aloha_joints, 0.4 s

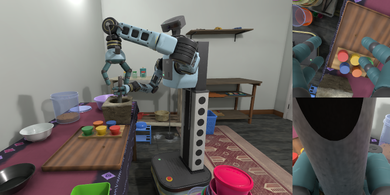R joints 7 38 -37 127 -8 -24 132, 506 -43 912, 82 57 -5, 57 -82 0, 0, tips 19 12 115, 19 -17 84, -19 -19 83, -19 5 111. L joints 110 60 -89 87 91 -114 -149, 486 382 1032, -2 15 -99, 100 10 0, 59, tips 18 38 131, 19 -37 131, -19 -38 131, -19 38 131. Torso joints 604. Base. Camera 505 1029 1106, -21 -95 -22, -97 22 -2
[1.922, 1.051, -1.550, 1.520, 1.594, -1.986, -2.595, 0.53, 0.018, 0.038, 0.131, 0.019, -0.037, 0.131, -0.019, -0.038, 0.131, -0.019, 0.038, 0.131, 0.117, 0.658, -0.645, 2.217, -0.141, -0.416, 2.297, 0.00, 0.019, 0.012, 0.115, 0.019, -0.017, 0.084, -0.019, -0.019, 0.083, -0.019, 0.005, 0.111, 0.604, 0.000, 0.000, 0.000]

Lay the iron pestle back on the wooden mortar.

[1.921, 1.049, -1.551, 1.518, 1.593, -1.985, -2.595, 0.53, 0.018, 0.038, 0.131, 0.019, -0.037, 0.131, -0.019, -0.038, 0.131, -0.019, 0.038, 0.131, 0.147, 0.675, -0.660, 2.229, -0.104, -0.457, 2.289, 0.00, 0.019, 0.025, 0.104, 0.019, -0.021, 0.085, -0.019, -0.013, 0.097, -0.019, -0.018, 0.124, 0.605, 0.000, 0.000, 0.000]
